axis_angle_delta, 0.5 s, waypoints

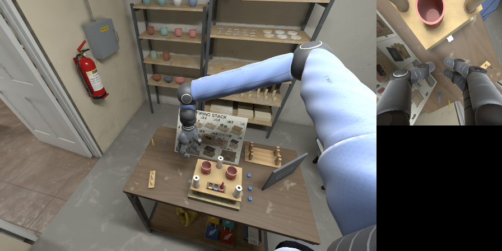R 691 -173 174, -3 -1 -100, -39 92 0, 20, tips 0 -22 177, 15 20 178, -15 21 178. Base. Camera 138 -27 906, 71 -18 -69, -25 -97 0

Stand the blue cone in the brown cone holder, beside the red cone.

position: 16.3 8.6 -3.7; rotation: 0.20 -0.40 0.89 2.3; gripper: 1.9; thumb: 0.0 0.0 0.0; index: 0.0 0.0 0.0; middle: 0.0 0.0 0.0
base: 0.0 0.0 0.0
